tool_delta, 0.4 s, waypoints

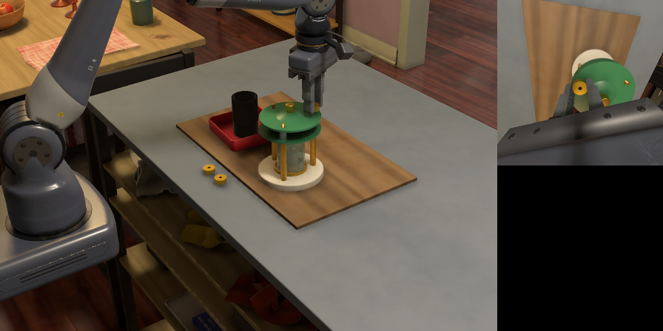R 100 676 1331, 0 100 0, -56 0 -83, 23. Base. Camera 842, -2 52 85, 100 4 0

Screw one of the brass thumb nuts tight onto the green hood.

R501500500500501602477 B501500500
